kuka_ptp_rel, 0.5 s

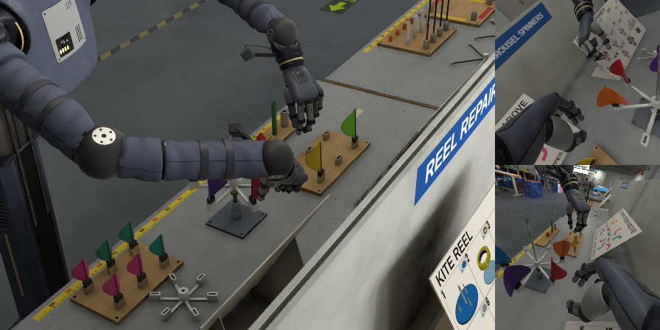R joints 67 20 -78 53 114 -67 -43, 574 -45 209, -40 15 -90, 34 94 0, 33, tips 15 23 124, 24 70 125, 6 70 125, -10 40 66, -21 39 59. L joints 62 54 -78 94 80 -42 -9, 569 209 221, 0 -4 -100, -70 71 -3, 16, tips 15 -31 124, 23 -63 126, 6 -63 126, -10 -40 66, -21 -39 59. Torso joints 784. Base. Camera 983 -1290 1139, -29 78 -55, 95 31 -5

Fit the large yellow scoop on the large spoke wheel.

R: GRIP(33.1)
L: PTP_REL {A1 -4.64, A2 0.43, A3 0.35, A4 -4.99, A5 -15.92, A6 3.40, A7 22.10}
L: GRIP(15.9)
